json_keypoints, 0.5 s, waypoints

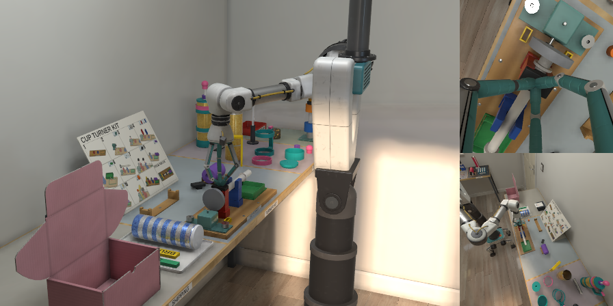R 431 -336 129, 1 -1 -100, 100 -9 1, 0, tips 0 -6 194, 4 1 194, -4 1 194. Base. Camera -260 1599 869, 31 -90 -30, -95 -32 0
{"arm": {"points": [429.2, -334.8, 249.5, 420.7, -334.7, 129.3, 440.6, -336.5, 129.6], "thumb": [0.0, -6.4, 194.1], "index": [3.5, 0.6, 194.3], "middle": [-3.8, 0.7, 194.3]}, "base": [0.0, 0.0, 0.000]}

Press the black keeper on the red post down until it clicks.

{"arm": {"points": [429.9, -335.5, 249.4, 397.2, -332.9, 129.3, 463.0, -339.0, 129.5], "thumb": [0.0, -32.5, 199.9], "index": [26.7, 15.6, 200.0], "middle": [-25.9, 15.7, 200.0]}, "base": [0.2, 0.0, 0.000]}
